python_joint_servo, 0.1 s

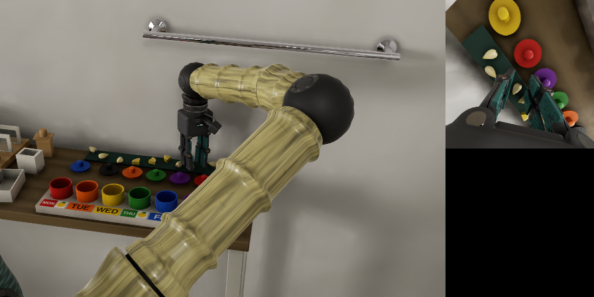R joints 126 38 49 93 -62 -73 0, 806 -243 45, 0 0 -100, -64 76 0, 30. Torso joints 418. Camera -300 -463 714, 87 11 -49, 16 -99 5
arm.servo_j([2.197, 0.663, 0.853, 1.618, -1.085, -1.282, 0.005])
arm.gripper.move(0.030)
torso.move(0.418)

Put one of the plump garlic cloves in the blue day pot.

arm.servo_j([2.184, 0.661, 0.846, 1.620, -1.092, -1.265, -0.002])
